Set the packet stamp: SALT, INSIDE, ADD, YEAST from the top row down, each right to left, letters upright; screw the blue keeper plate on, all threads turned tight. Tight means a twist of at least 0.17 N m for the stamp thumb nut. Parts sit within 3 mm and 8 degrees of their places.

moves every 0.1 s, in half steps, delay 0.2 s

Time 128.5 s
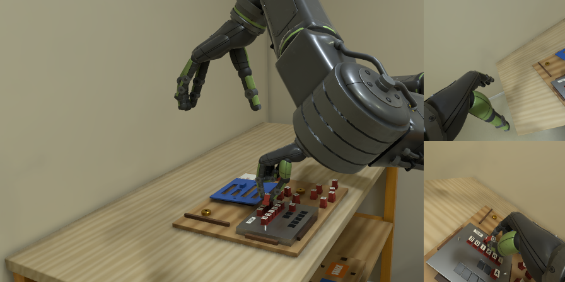C516 R533605502473596491411479540001t515535624i516558625m506545563r490541557l478541551e598557566 L505534436500600500591500459096t515512623i521394624m504394625r487393622l472396602e536525360

R535530504499512504500
R514528502
R504518501
R502510500500500500500
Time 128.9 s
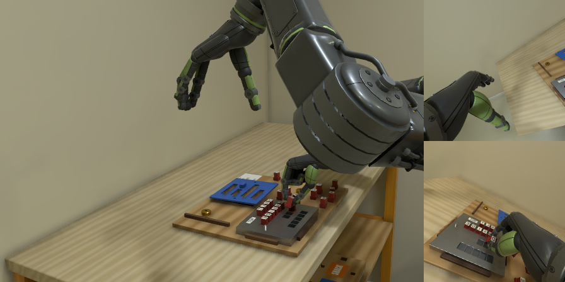C516 R545609503465593493419474552002t515535624i516558625m506545563r490542556l478542551e602564567 L505534435500600500591500459096t515512623i521394624m504394625r487393622l472396602e536525360

hold
hold
hold
hold
hold
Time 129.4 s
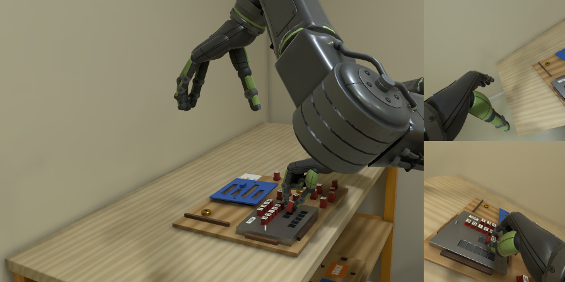C516 R545611503465593493419474552002t515535624i516558625m506545563r489542556l478542551e602566567 L505534435500600500591500459096t515512623i521394624m504394625r487393622l472396602e536525360

hold
R502504500500504502500
R502508500500508502500
R504506501503506493500
R506500501505502481500
R500500500507500472500
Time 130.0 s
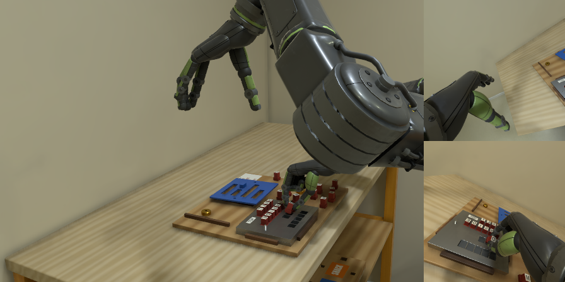C516 R545612504466594495421474555002t515535624i516558625m506545563r489542556l478542551e601567565 L505534435500600500591500459096t515512623i521394624m504394625r487393622l472396602e536525360

R492504499508500466500
R489508496510500464500e462476478
R489508496509500468500t501507497i501493497
R493504497505500481500t500503499i500497499
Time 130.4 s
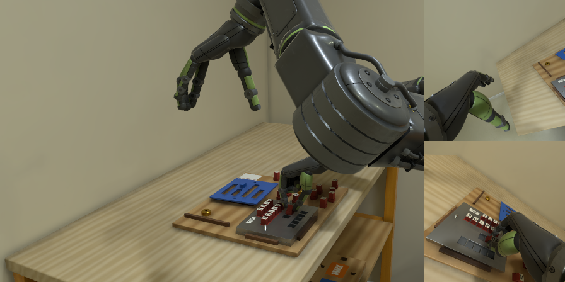C516 R544613504486599500417488554001t516535624i516558625m506545563r489542556l478542551e596565563 L505534435500600500591500459096t515512623i521394624m504394625r487393622l472396602e536525360

Rt500499500i500501500
Rt500497500i500503500
Rt500497500i500504500
hold
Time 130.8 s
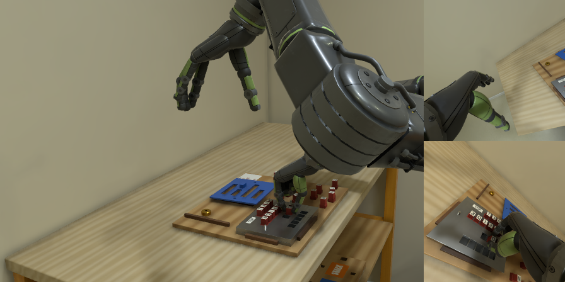C516 R543614503498600503416497554003t515534624i516560625m506545563r489542556l478542551e591562560 L505534435500600500591500459096t515512623i521394624m504394625r487393622l472396602e536525360

hold
hold
R504494501
R504486501
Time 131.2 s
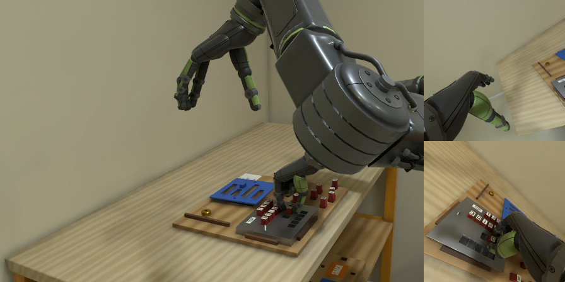C516 R543614503498600503416496554007t515532624i516562625m506545563r489542556l478542551e592562560 L505534435500600500591500459096t515512623i521394624m504394625r487393622l472396602e536525360

R503478504m500499503r500499502l500499502
R503468520t500499500i499500500m500498504r500499504l500499503
R503462542500502500500t500497500i499502500m500499508r501497505l501498505
R503472577500504498500r500499506l501499503
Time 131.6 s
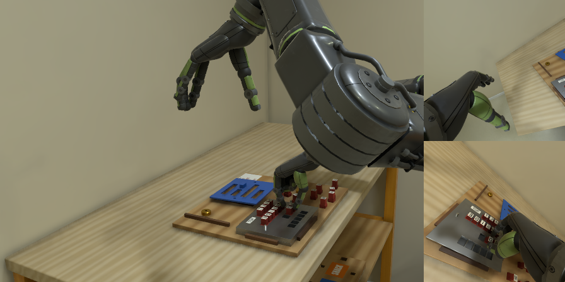C516 R544611504498600503416496554007t515531624i516563625m506544564r489542557l478541552e592561560 L505534435500600500591500459096t515512623i521394624m504394625r487393622l472396602e536525360

R505490609498504498500r500500504e588480562
R506498627498504500500m500500502r500501503l501499503e604476563
R507498633500506500500m500500502r500500502
R505498635500506498500m500500502r500500502
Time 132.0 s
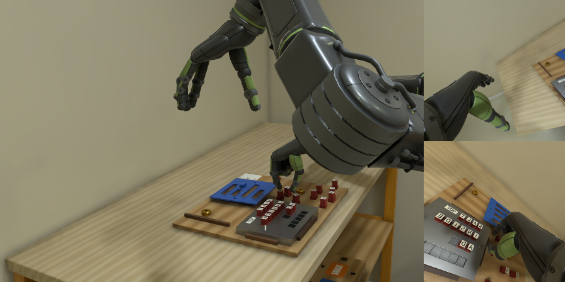C516 R544607523499600502417498556011t515529624i515565625m507544571r490540563l478540556e604556570 L505534435500600500591500459096t515512623i521394624m504394625r487393622l472396602e536525360

R505498633500506498500m500500502r500500502l500500502
R504498631500506500500m500500502
R505500623500504500500e563488511
R506510594500504500500
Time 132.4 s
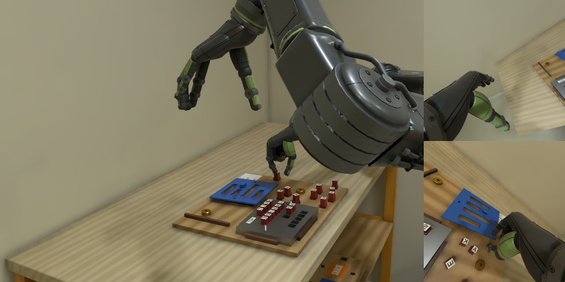C516 R545607552500600502420499560011t515529624i515565625m507543573r490540566l479539559e626553579 L505534436500600500591500459096t515512623i521394624m504394625r487393622l472396602e536525360

R503516564
R501518530500502500500
R502514510
hold
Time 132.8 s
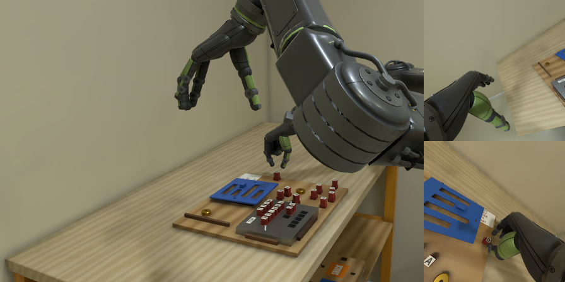C516 R546609571500600501421499562011t515529624i515565625m507543574r490541566l479539560e637552581 L505534436500600500591500459096t515512623i521394624m504394625r487393622l472396602e536525360

R502500498
hold
hold
hold
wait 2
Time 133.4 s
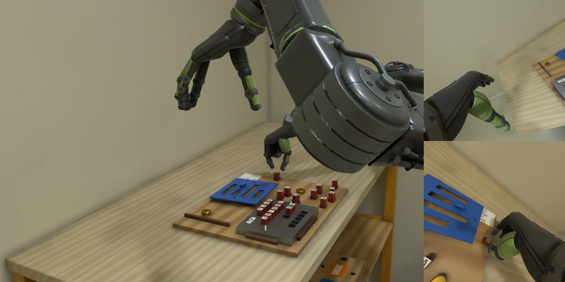C516 R546611572500600501422500562011t515529624i515565625m507543574r490541566l479539560e637553581 L505534436500600500591500459096t515512623i521394624m504394625r487393622l472396602e536525360

hold
hold
R500498498
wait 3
R500508498
R497518496
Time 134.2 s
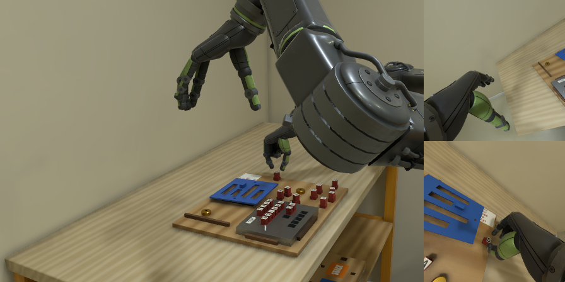C516 R546611571500600501422499562011t515529624i515565625m507543574r490541566l479539560e637553581 L505534436500600500591500459096t515512623i521394624m504394625r487393622l472396602e536525360

R500522498498500502500
R502520498t500504500i500495500
R502510500
R502502498
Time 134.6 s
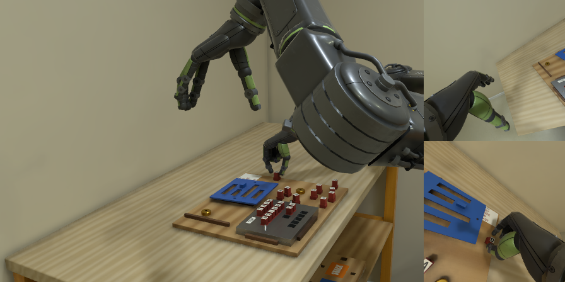C516 R545615571500600501422499562010t515529624i515565625m507543574r490541566l479539560e636554581 L505534436500600500591500459096t515512623i521394624m504394625r487393622l472396602e536525360

Rt500503500i501495500
Rt500503500
hold
Rt500501500i500497499
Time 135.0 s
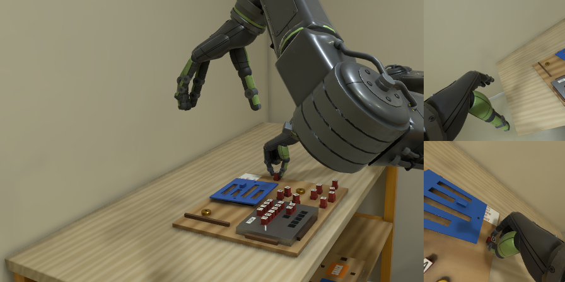C516 R545616571499600501422499562003t515533624i516559626m507543574r490541566l479539560e636555581 L505534436500600500591500459096t515512623i521394624m504394625r487393622l472396602e536525360

Rt500505498i501493497m500500498r500500498l500500499
Rt501510497i502489496m500500497r500500497l501500497
Rt501511496
Rm500500497r500500497
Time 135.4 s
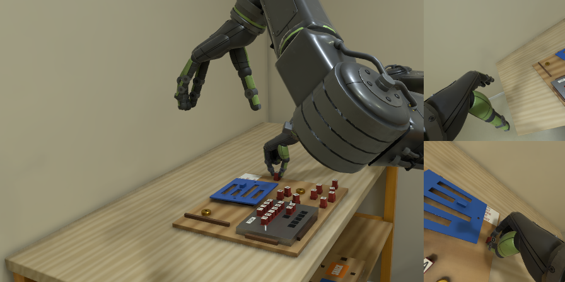C516 R545616571499600501422499562002t515533624i516557625m507543573r490541565l478539559e636555581 L505534436500600500591500459096t515512623i521394624m504394625r487393622l472396602e536525360

R502490500m500500497r500500497l501501498
R502478500t501510497m500500497l501500498
R502458498500496500500m500500497r500500497l500500498
R501444492500490500500m500500497l500500498
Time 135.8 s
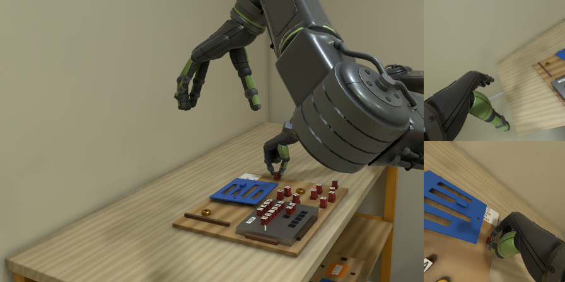C516 R545614571499600501422499562001t515534623i517557625m507544569r490541561l479540555e637554581 L505534436500600500591500459096t515512623i521394624m504394625r487393622l472396602e536525360

R498450478498474498500
R500468464495454497500m500500497r500501497l500501498
R498482452493438497500e511484502
R498492441491426497500
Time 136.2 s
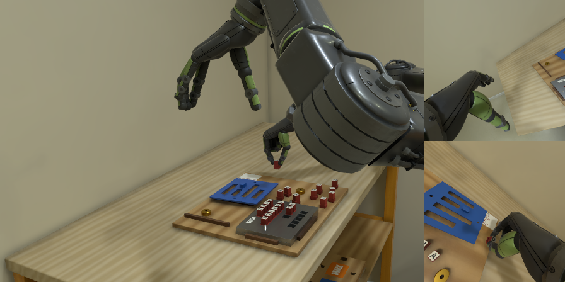C516 R545606568501600499413501550001t515534624i517557625m507544566r490540559l479540554e638552581 L505534436500600500591500459096t515512623i521394624m504394625r487393622l472396602e536525360

R498498440491422495500m500501498r500501498l500501499
R497498438493420493500
R495498436495420493500
R495498436495420493500t502510497r499501499l500501499
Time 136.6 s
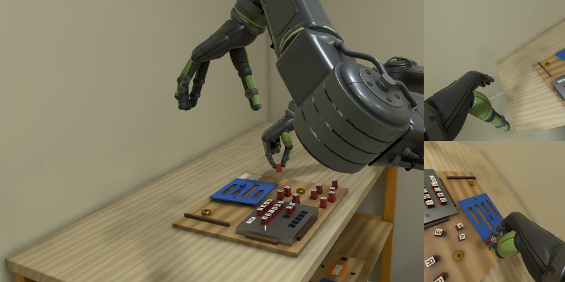C516 R544604553507600495401506489002t515534624i517557625m507545563r490542556l478541552e637550581 L505534436500600500591500459096t515512623i521394624m504394625r487393622l472396602e536525360

R497498436495418493500
R499498435497420492500
R499498433500418490500
R497498434502418489500e409504467
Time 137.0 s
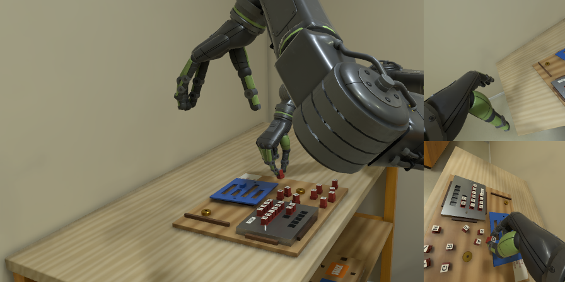C516 R543604540515599499426511434002t516534624i517557625m507545563r490543556l478542551e624552578 L505534436500600500591500459096t515512623i521394624m504394625r487393622l472396602e536525360

R496498432503420491500e410500461
R499498433503422493500e415500456
R501498435505420493500e414496448
R501498435505420493500
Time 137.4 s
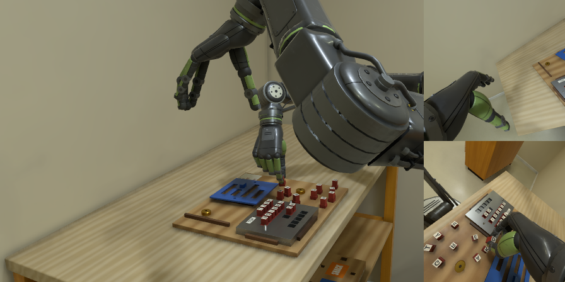C516 R542604527519598510471515406002t516534624i517557625m507545563r490543556l478542551e609553573 L505534436500600500591500459096t515512623i521394624m504394625r487393622l472396602e536525360

R501498435507422495500
R501498435508422497500
R501498437508422499500e433490428
R504498438508422499500e438486425
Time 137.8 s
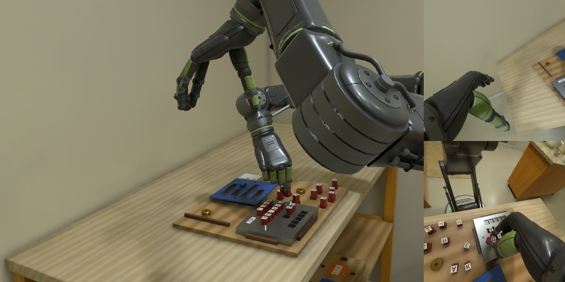C516 R541604511511596527538521410002t516534624i517557625m507545563r490543556l478542551e586553556 L505534435500600500591500459096t515512623i521394624m504394625r487393622l472396602e536525360

R504500442508428499500
R504504453506440501500
R505518471504460501500
R503528483502478502500
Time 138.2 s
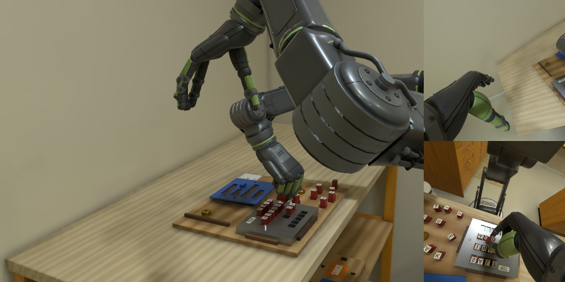C516 R541605500497594534576524440002t516534624i517557625m507545563r490543556l478542551e577551545 L505534435500600500591500459096t515512623i521394624m504394625r487393622l472396602e536525359

R503526495
R502518502500498500500
R502508502
hold
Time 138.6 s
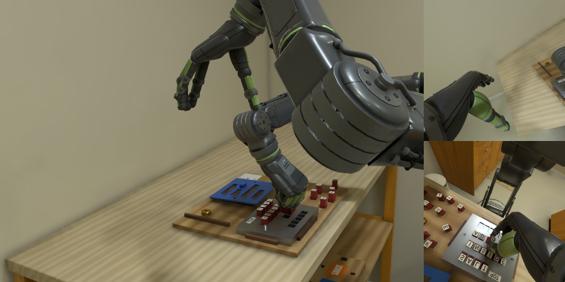C516 R541610497491593535584525453002t516534624i517557625m507545563r490543556l478542551e574553539 L505534435500600500591500459096t515512623i521394624m504394625r487393622l472396602e536525360

hold
hold
hold
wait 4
R504500501
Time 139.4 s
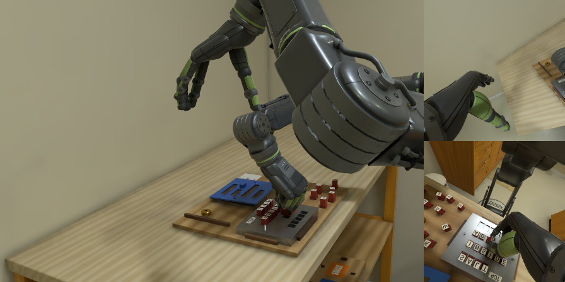C516 R540611497491593535584525453002t516534624i517557625m507545563r490543556l478542551e574554539 L505534435500600500591500459096t515512623i521394624m504394625r487393622l472396602e536525360

hold
hold
R502498502
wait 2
R505504505500506502500
R505510507498510500500
R507506503489508498500
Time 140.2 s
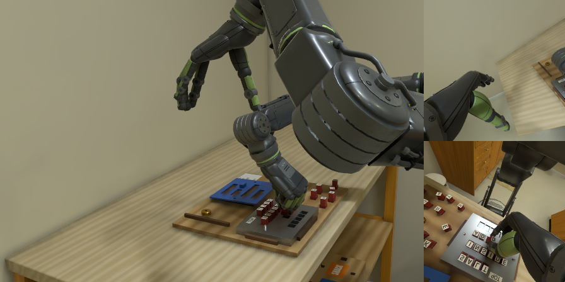C516 R541611497491593535584525453002t516534624i517557625m507545563r490543556l478542551e574554539 L505534435500600500591500459096t515512623i521394624m504394625r487393622l472396602e536525360

R506500497479504496500
R502500502470500493500t503510498i501490497
R500504510466500492500
R499508516466500492500e516522520
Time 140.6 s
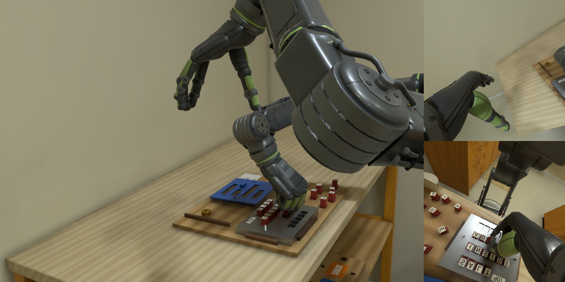C516 R541613497495596528582520446002t516534624i517557625m507545563r490543556l478542551e576556542 L505534435500600500591500459096t515512623i521394624m504394625r487393622l472396602e536525360

R499510516468500493500t501508498i500493498e513518516
R502504510481500495500t500503499i500498499
R503500504494500499500t500499500i501501500
Rt500496500i500503500
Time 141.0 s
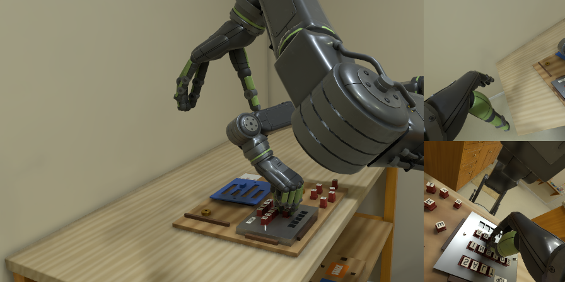C516 R541615499501600501583500444002t517534624i516558626m507545563r490543556l478542551e580561547 L505534435500600500591500459096t515512623i521394624m504394625r487393622l472396602e536525360

hold
hold
hold
hold
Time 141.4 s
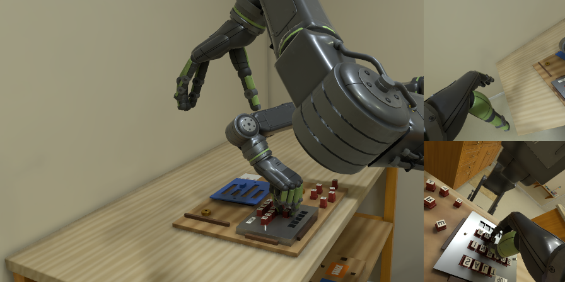C516 R541615499501600500583499444006t516531624i516560626m507545563r490543556l478542551e580562547 L505534435500600500591500459096t515512623i521394624m504394625r487393622l472396602e536525360

Rt500498500
R502496502
R504494499
R504488499
R505480503i500502500m500500501r500500501l500500501
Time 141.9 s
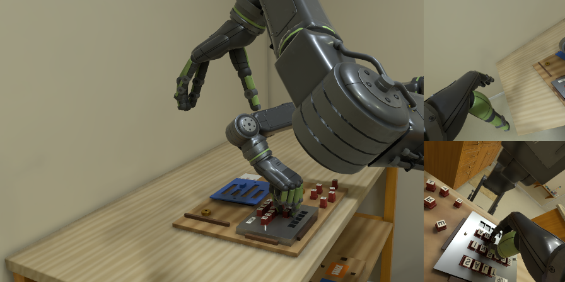C516 R541615499501600500583499444007t516531624i516561626m507545563r490543556l478542551e580561547 L505534435500600500591500459096t515512623i521394624m504394625r487393622l472396602e536525360

R512470510t500501500m500500504r500500503l501498503
R526466520t499499500i499504500m500499504r501497505l501497504
R548474540m499499508r500498506l500499503
R569488559r500499503l500499502
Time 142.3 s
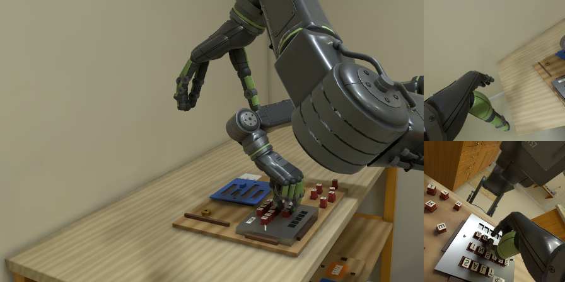C516 R542611500501600500583499444009t516529624i516562626m507545564r490542557l478542552e581560549 L504534435500600500591500459096t515512623i521394624m504394625r487393622l472396602e536525360

R586498574500502500500i500501500m500501504r500500502l500500502e580498577
R591498578500502502500m500500502r500500502e590492576
R590498576m500500502l501500502e592496565
R581500569498500500500r500500502e588498552
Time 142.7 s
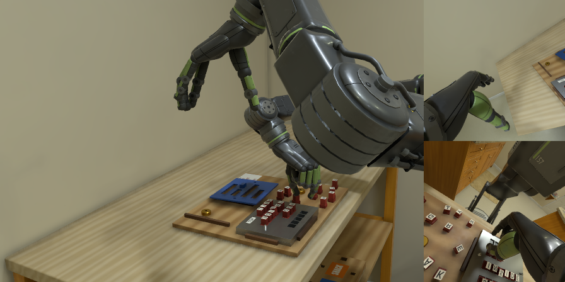C516 R555608511500600500582500443011t515529624i515565626m506544572r490540562l478540555e594559562 L505534435500600500591500459096t515512623i521394624m504394625r487393622l472396602e536525360

R559508551m500500502r500500502l501500502e569500535
R540516532r500500502l500500502e540502518
R519516515r500500502
R505512503
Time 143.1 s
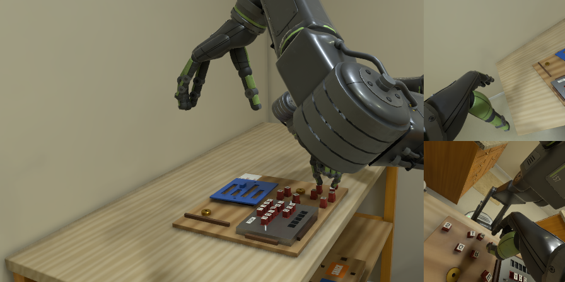C516 R573608526499600499582501443011t515528624i515565626m506543573r490540564l479540557e613558574 L505534436500600500591500459096t515512623i521394624m504394625r487393622l472396602e536525360

hold
hold
R502498500
hold
